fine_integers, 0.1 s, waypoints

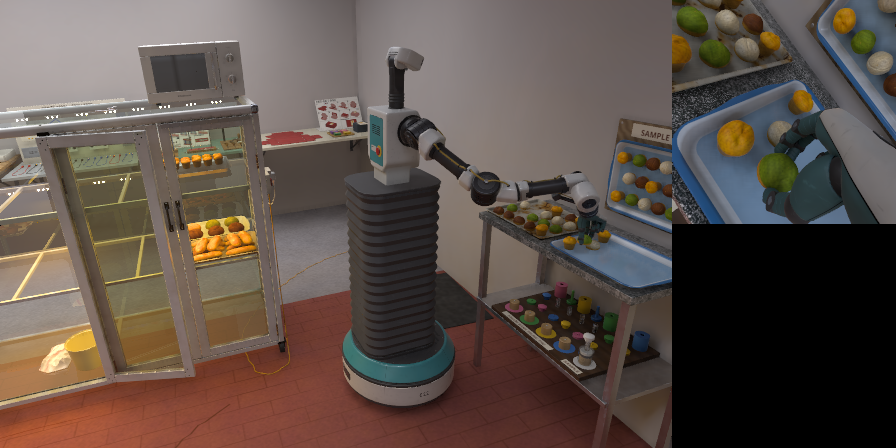R 461 -596 67, 0 0 -100, 91 42 0, 36, tips 16 21 124, 23 72 125, 6 73 125, -10 41 59, -22 41 54. Base. Camera -850 -1792 807, 28 88 -38, 95 -32 -5
46094,-59621,6706,-16974,-26434,-22,3621,1572,2124,12407,2319,7221,12530,639,7270,12465,-1040,4144,5874,-2176,4114,5359,0,0,0

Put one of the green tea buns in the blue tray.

46074,-59557,6745,-17013,-26488,-49,2184,1522,2544,12365,2365,7115,12504,636,7014,12395,-1016,4137,5925,-2096,4021,5440,29,11,0
